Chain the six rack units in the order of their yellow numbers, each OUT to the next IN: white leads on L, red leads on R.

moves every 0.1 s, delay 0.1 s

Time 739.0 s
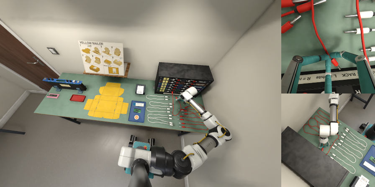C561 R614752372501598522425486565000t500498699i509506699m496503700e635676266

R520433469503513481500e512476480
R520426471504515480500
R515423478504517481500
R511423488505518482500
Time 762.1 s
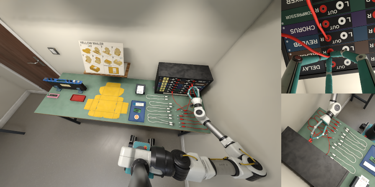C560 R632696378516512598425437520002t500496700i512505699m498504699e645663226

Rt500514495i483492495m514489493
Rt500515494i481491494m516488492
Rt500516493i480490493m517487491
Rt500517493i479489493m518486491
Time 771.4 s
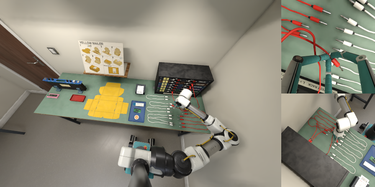C561 R593736345507599508406504533000t500498699i510507699m496503701e638670261

R491479547509547497500e479501542
R496484547510546498500e479501538
R500488545510544498500e481501532
R502493537510539499500
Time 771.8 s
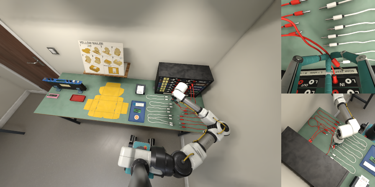C561 R591729360514598511435501576000t500498699i510507699m496503701e632671275

R503495529509533499500t500523489i475484487m531481482
R502497519507526499500t500517493i481488492m525485487
R500498512506519499500t500513495i486491494m519488490
R500499506504512499500t500515494i485490493m521487489
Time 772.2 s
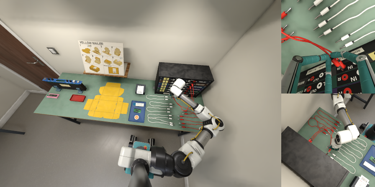C561 R593728369520597513465494594000t500498699i510507699m496503701e627672282

Rt500516494i483489493m522486489
Rt500517493i482489492m524485488
Rt500518492i480488491m525484486
R498498499t500519492i479487491m526484486
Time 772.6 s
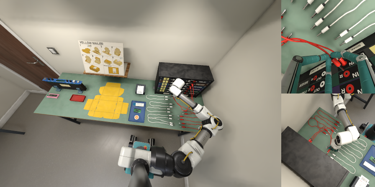C561 R593728371522597514473492596001t500497699i511507699m496503701e626672283

Rt500520492i478486490m528483485
Rt500521491i477485489m529482484
Rt500522490i475485488m530481483
Rt500523489i474484487m531481482
R499499502503500499500t500524489i473483486m533480481
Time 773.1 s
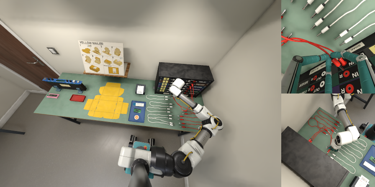C561 R593728371522597514473492596001t500498699i510507699m496503701e626672284

R500500505505500498500t500525489i472482486m534479480
R500500507505500498500t500525488i471482485
R501499509504500499500
R500499510
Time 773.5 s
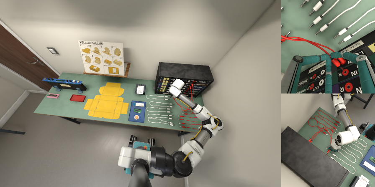C561 R593728372523596517472489596000t500498699i510507699m496504701e626673283

R500499510
R500499508
hold
hold
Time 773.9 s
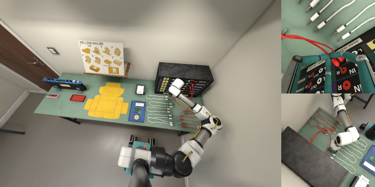C561 R594728375523595519472488595000t500497699i510506699m496502701e625673285

hold
hold
R498498500501499500500
R498498497502498500500
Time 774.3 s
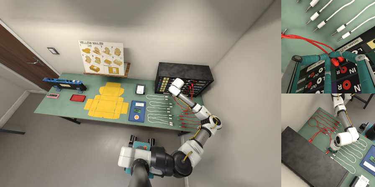C561 R594729376523595519472488595000t500496699i510504699m496501701e625673285

R498498496503497499500
R498498495503496499500t500525489i473485487m532482481
Rt500522490i476486488m529482483
Rt500519493i480488491m526484486
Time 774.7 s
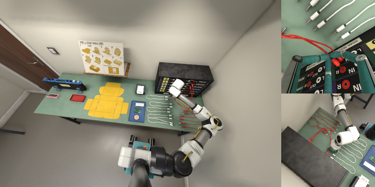C561 R594728375523595522470486594000t500497699i510506699m497503701e626673283

hold
Rt500519492i479488490
Rt500520492m527484485
Rt500516494i483490493m523486488
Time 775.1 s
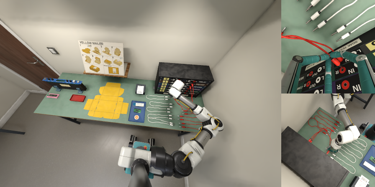C561 R594728374523595523468485594000t500498699i510506699m496503701e627674282

Rt500517493i482489492m524485487
R498499497i481489492m525485487
R498499494502500500500t500518492i480488491
R498499492503501499500m526484486
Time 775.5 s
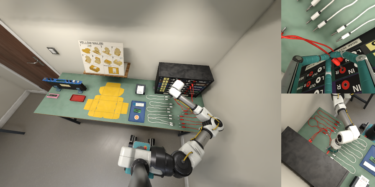C561 R594728374523595523468485594000t500498699i510506699m496503701e627674282

R499500494505502499500t500519492i479488490
R499500496505503499500m527483485
Rt500520492i478487490m528483485
Rt500520491m528483484
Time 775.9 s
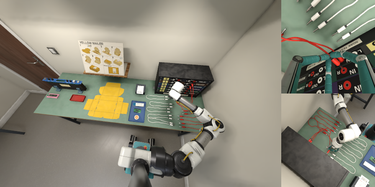C561 R593728373524594526469482593000t500498699i510506699m496503701e628674280

Ri477486489m529482484
Rt500521491m529482483
Ri476486489m530482483
Rt500522490i475485488m531481482
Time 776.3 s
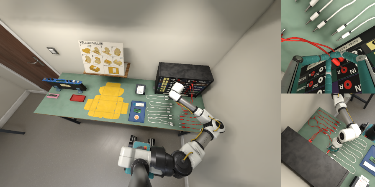C561 R594729373524593528470480593000t500498699i510506699m496503701e629675279

R499499499501500499500
R500499500502499499500t500523490i474484487
R500499503i474484487m532480481
R500499506t500524489i473484486
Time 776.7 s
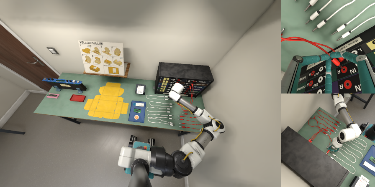C561 R594729373525592529470479593000t500498699i510507699m496503701e629675279

R500499509m533480480
R500498510i472483486m534479480
Rt500525488i472483485m534479479
hold
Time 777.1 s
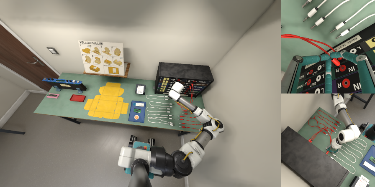C561 R594729376525592529470479593000t500498699i510507699m496503701e628675280

hold
hold
hold
hold
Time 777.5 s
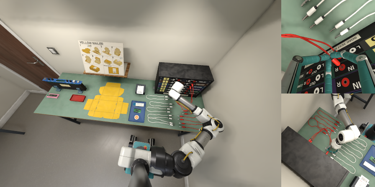C561 R594729376525592529469479593000t500498699i510507699m496503701e628675280

hold
R499499504500501500500
R499499507
R499499508505500498500
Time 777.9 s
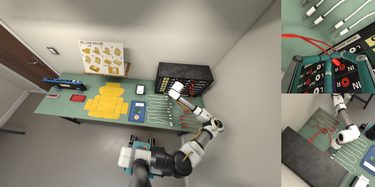C561 R594729376525592529470479593000t500498699i510507699m496503701e628675281

R500500506511497497500
R500501501519494495500e516507472
R500502497525492493500
R499502495529490493500
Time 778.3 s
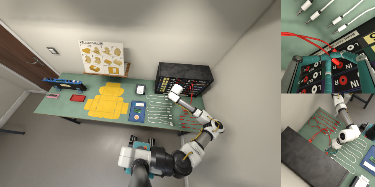C561 R595729379527587541466469589000t500498699i510506699m496503701e629676279

R499503495531490493500
R499503496531489493500t500525489
R500504497532489493500
R500504498532489493500t500522490i474485487m532481481
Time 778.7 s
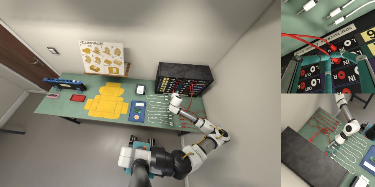C561 R595729379528571565456449574000t500498698i510506699m496502701e635681265

R500504498532489494500t500517493i481488491m526485486
R500504499532489494500t500512496i487492495m519489490e507512460
R500505500532489494500t500507499i493496498m514493494e504512467
R500507500530489495500
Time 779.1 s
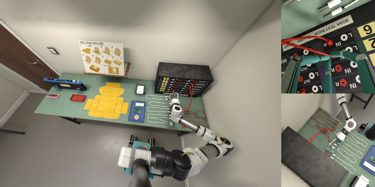C560 R595729380523539589444430545001t500498698i512504699m496504701e638686251

R500507501525490496500
R500505503517493497500
R499502507
R499500510m512490494
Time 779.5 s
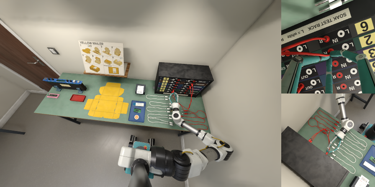C560 R595729380516516597439424522002t500498699i513504699m497505701e638690245

R500499513
R500499515t500509497i489496497m513489493
R501499517t500510496i488495496m515488492
R501499519501500500500t500511496i487494495m516487491
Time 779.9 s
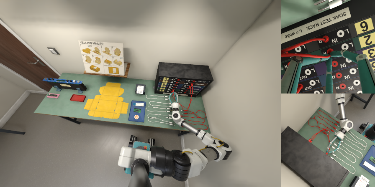C560 R594730382514513598438424519001t500499698i512506699m497505701e637691246

R500499520t500511496i485493495m517486491
Rt500512496i484492495m519485490
R499499511t500513496i483491494m520484489
Rt500514495i482490493m521484488
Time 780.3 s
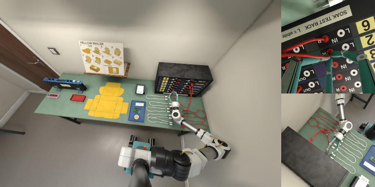C560 R595729385514512598438424518001t500499698i512506698m498506701e636692248

Rt500515495i480489493m522483488
Rt500516494i479489492m524482487
Rt500517493i478488491m525481486
R498499507t500515494i480489492m522483487
R497499500t500504498i488493496m509490493
R497498493499498500500t500492501i497499500m495498497
R498496486497495501500t500488502i500501502m490501499
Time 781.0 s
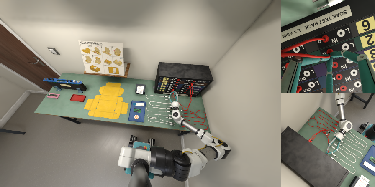C560 R595729385514512598438424518001t500499698i512506698m498506701e636692247

R501490480492491502500t500487502i500502502m491502500
R505482475488486503500t500491501
R504474475485488506500t500498500
R497473476483496510500t500501500
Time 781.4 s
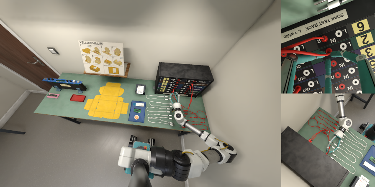C561 R594728379508517598438424518015t500486700i512507700m489506699e640685239

R484479478480508514500t500502500
R469491479476517515500
R459508480470523515500e492512547
R457525480465526514500e485518566
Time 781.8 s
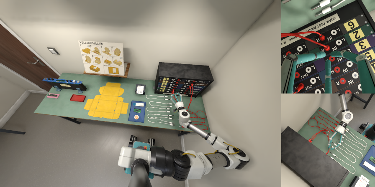C560 R592722372504538592449421535016t500486699i512507700m488507699e643676236

R464536481461527512500e478518576
R476541485459527511500
R489541491457526509500
R501538499457524509500
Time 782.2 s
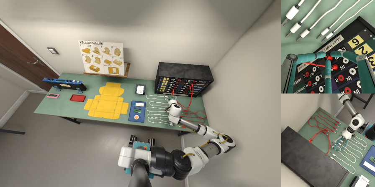C561 R583731366517567572472433569015t500486699i512507700m488507699e637682257

R508531505459521508500
R510524509463517508500
R509517508469513508500
R506511507475510507500
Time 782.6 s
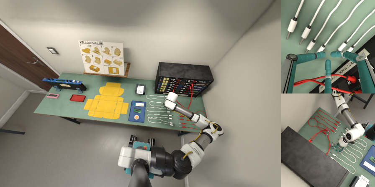C561 R585746363523594525501474597015t500486699i512507700m488507699e628682276

R503506504483507505500
hold
hold
hold
